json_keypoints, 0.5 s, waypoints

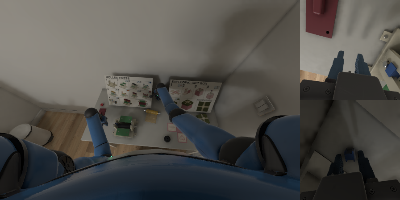R 653 -117 34, 20 3 -98, -77 -61 -17, 34. L 395 360 60, 0 0 -100, 0 -100 0, 28. Base. Camera 99 -4 882, 53 -3 -85, -6 -100 0
{"right": {"points": [628.5, -120.4, 151.1, 673.5, -100.6, 38.3, 631.8, -133.9, 28.9]}, "left": {"points": [394.6, 359.9, 180.5, 394.8, 335.8, 60.5, 395.0, 383.5, 60.4]}, "base": [0.0, 0.0, 0.000]}

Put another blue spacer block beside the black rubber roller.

{"right": {"points": [630.4, -119.8, 140.1, 662.6, -110.4, 24.4, 647.1, -122.8, 20.8]}, "left": {"points": [394.5, 359.9, 180.4, 394.7, 335.8, 60.4, 394.9, 383.5, 60.3]}, "base": [0.2, -0.1, 0.000]}
